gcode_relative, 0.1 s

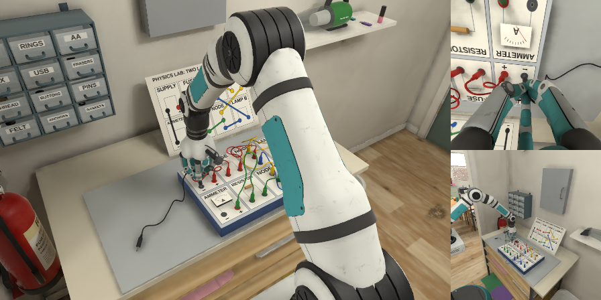R 637 -68 111, 0 0 -100, 72 69 0, 3, tips 0 -7 146, 12 -4 149, 7 8 148, -6 8 147, -12 -4 148. Base. Camera -35 255 811, 66 -41 -63, -52 -85 1

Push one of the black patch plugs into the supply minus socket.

G91 G1 X0.7 Y-0.1 Z-0.9 A0.0 B0.0 C0.0 S0.0
